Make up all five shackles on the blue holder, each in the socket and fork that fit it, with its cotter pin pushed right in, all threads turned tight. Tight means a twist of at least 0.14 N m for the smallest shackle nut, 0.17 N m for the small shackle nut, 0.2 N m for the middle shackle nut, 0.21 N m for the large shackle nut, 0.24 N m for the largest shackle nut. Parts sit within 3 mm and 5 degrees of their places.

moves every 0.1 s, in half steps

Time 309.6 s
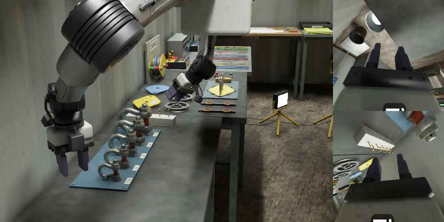C518 R498614658431570521441464428040e544522704 L438608479501600500583499556039e471518418

R525530548561448500500
R518550532543466499500
R507554516523482499500
R503546507
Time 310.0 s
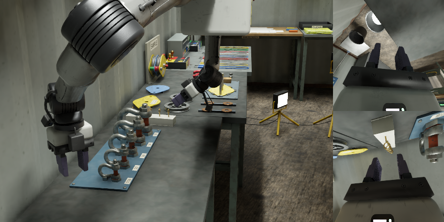C518 R502623668424562522472500404040e544526703 L438608479501600500583499556039e471518418

R502528500
R500510500
hold
hold
hold
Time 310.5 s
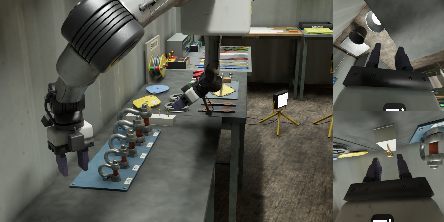C518 R502626668424562522472500404040e544529702 L438608479501600500583499556039e471518418

hold
hold
R487510503
R474520507e482514496
R467526510
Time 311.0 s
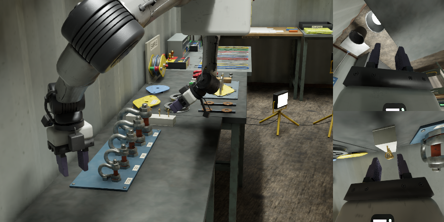C518 R499629669424562522472500404040e542531701 L438608479501600500583499556039e471518418

R467524510
R474520507
R480516506
hold
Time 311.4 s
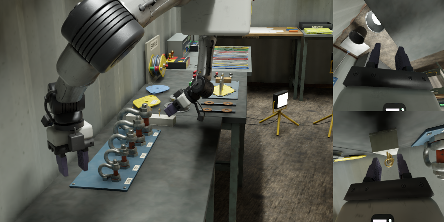C518 R494633670424562522472500404040e540534700 L438608479501600500583499556039e471518418

R496502501
R500500500
R500500500500500500460
hold
hold
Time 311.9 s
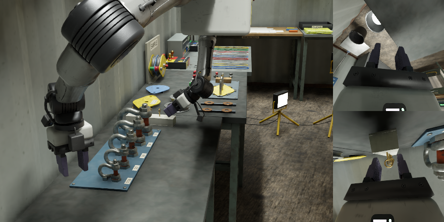C518 R494633670424562522472500404040e540534700 L438608479501600500583499556039e471518418

hold
hold
hold
hold
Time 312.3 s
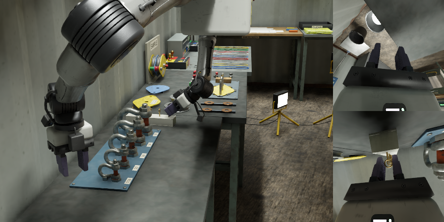C518 R494633670424562522472500404021e540534700 L438608479501600500583499556039e471518418

hold
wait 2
R500488500
R500474500
R500456500
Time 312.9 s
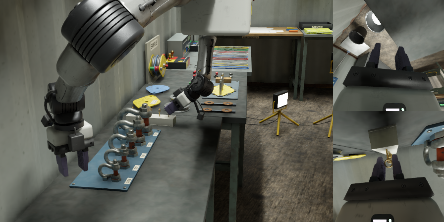C518 R494631670425562522472500404020e540532701 L438608479501600500583499556039e471518418

R500448500498502502500
R499450494487510503500
R499462484470522506500
R502478470447544510500
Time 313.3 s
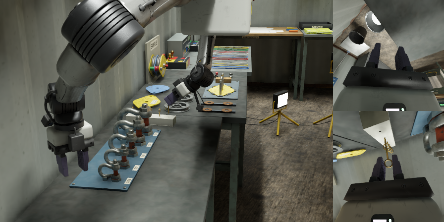C518 R494621669425562522464489407020e542525704 L438608479501600500583499556039e471518418

R503490458426562513500
R504496450415572515500
R502498451415574515500
R504498452417574516500
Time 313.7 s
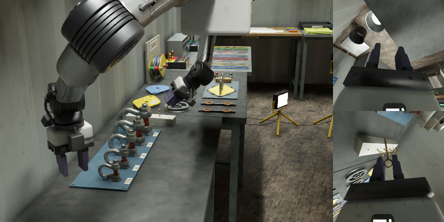C518 R494619659429567520432442455020e543527702 L438608479501600500583499556039e471518418

R504496452418576514500e498522491
R504496452418578514500
R501496453420578514500
R504498452420580512500
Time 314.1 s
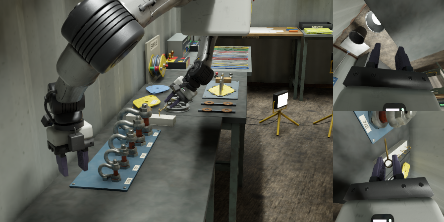C518 R495618649432571518437431535020e544532701 L438608479501600500583499556039e471518418

R502498451420582510500
R502496451422584511500
R504496452424584511500
R501498455429580510500e508530481
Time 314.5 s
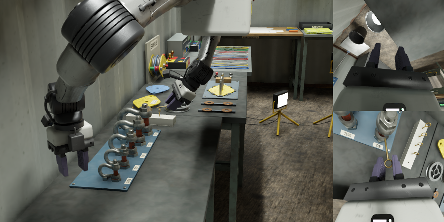C518 R496618639437576516482466592020e547539697 L438608479501600500583499556039e471518418

R496498460437574508500
R483498474456552505500
R476500489475530503500
R469498504489514502500
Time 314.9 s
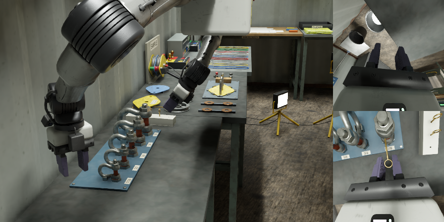C518 R494617633440578514520498598020e547544694 L438608479501600500583499556039e471518418

R470498506
R483500503
hold
R500500500
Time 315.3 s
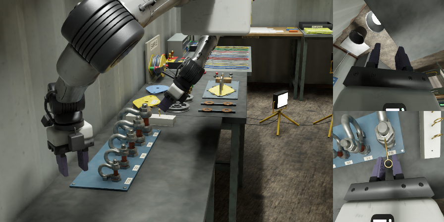C518 R489617634440579515524501597020e546544694 L438608479501600500583499556039e471518418

hold
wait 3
R496500501
R489500502
R487500502
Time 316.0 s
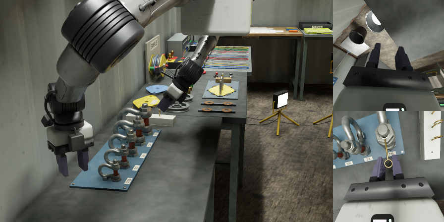C518 R488617634440578515524500597020e545544694 L438608479501600500583499556039e471518418

R489500502
R494500501
hold
R500500500
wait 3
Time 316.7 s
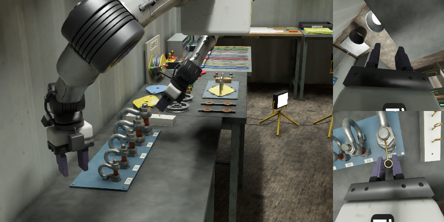C518 R486617634440578515524500597020e545544694 L438608479501600500583499556039e471518418

R491500502
R481500504
R474500507
R472500507
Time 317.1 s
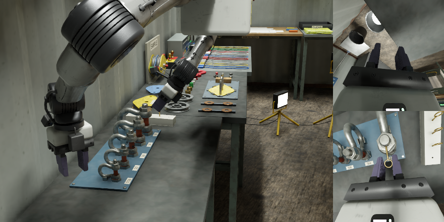C518 R482617635440578515524500597020e543545694 L438608479501600500583499556039e471518418

R472498507
R472498507
R478500506
R485500503
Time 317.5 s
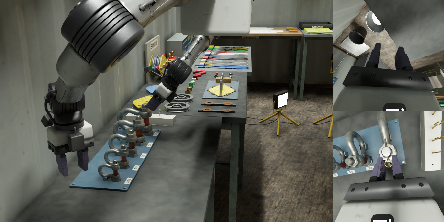C518 R477617637440578515524500597020e541545694 L438608479501600500583499556039e471518418

hold
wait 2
R500500500500500500514
hold
hold
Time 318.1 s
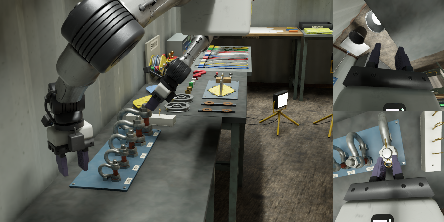C518 R477617637440578515524500597023e541545694 L438608479501600500583499556039e471518418

hold
hold
hold
R508490500
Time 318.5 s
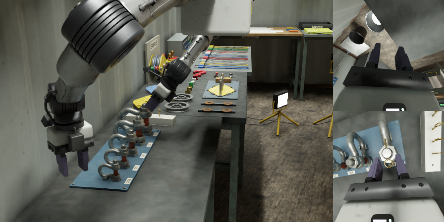C518 R477617637440578515524500597034e541545694 L438608479501600500583499556039e471518418

R521474496e504482511
R533464499506492499506
R534466505521474498500
R531482519540452494500
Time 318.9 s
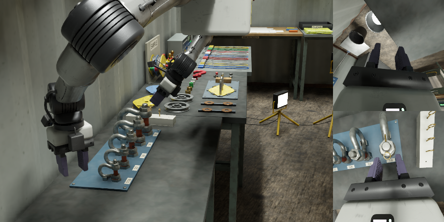C518 R483611637439578515516494599036e542540697 L438608479501600500583499556039e471518418

R520502533558432494500
R512518543571418492500
R511522547576414489500
R511522545578416489500
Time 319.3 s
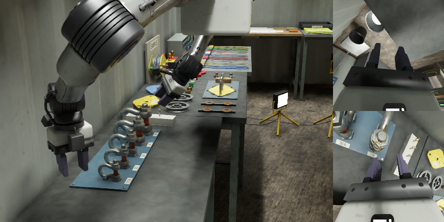C518 R486613645435574516463450578040e542534700 L438608479501600500583499556039e471518418

R511522545578418489500
R511524545580418488500e492482509
R511522547582420486500e490484508
R511522545582420486500
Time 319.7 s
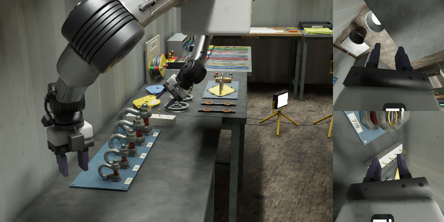C518 R488617653431570518432429516040e541530702 L438608479501600500583499556039e471518418

R514522544584422487500
R513522546586424487500
R511522545587426485500
R510520543580432486500
